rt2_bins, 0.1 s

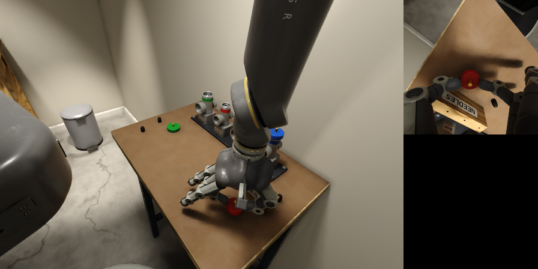R 398 -190 33, 0 2 -100, -34 94 2, 33, tips 0 -31 159, 30 115 165, 0 26 160, -30 116 164. Camera 118 -279 458, 65 45 -61, 58 -81 3

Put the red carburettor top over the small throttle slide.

0 137 135 142 128 128 130 225 128 128 128 128 126 129 128 128 128 128 128 128
